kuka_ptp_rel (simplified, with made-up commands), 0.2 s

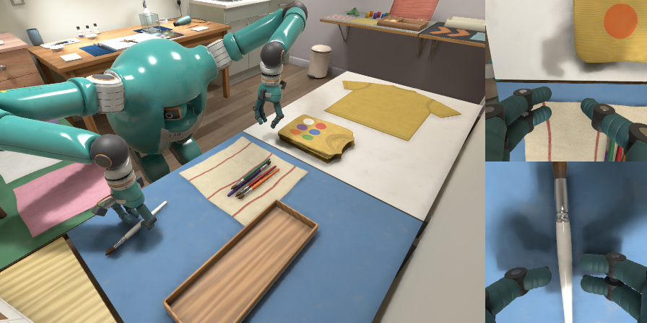R joints 121 104 -93 122 -81 77 29, 433 -357 15, 0 0 -100, -97 -24 -1, 26, tips 0 -22 129, 12 21 131, -12 21 131. L joints 151 78 -105 125 -67 77 70, 419 174 92, -1 0 -100, 100 -1 -1, 30, tips 0 24 145, 12 -23 146, -12 -23 146. Torso joints 310. Base. Camera 942 -475 576, -55 55 -63, 71 70 -1

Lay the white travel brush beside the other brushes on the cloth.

R: PTP_REL {A1 -1.49, A2 -0.41, A3 -0.57, A4 0.52, A5 -1.34, A6 -1.90, A7 0.20}
R: GRIP(21.2)
R: SET_thumb({thumb_x 0.0, thumb_y 5.2, thumb_z 0.0})
R: SET_index({index_x 0.0, index_y -5.1, index_z -0.9})
R: SET_middle({middle_x 0.0, middle_y -4.9, middle_z -0.9})
L: PTP_REL {A1 0.03, A2 0.02, A3 0.01, A4 0.06, A5 0.00, A6 0.01, A7 0.06}
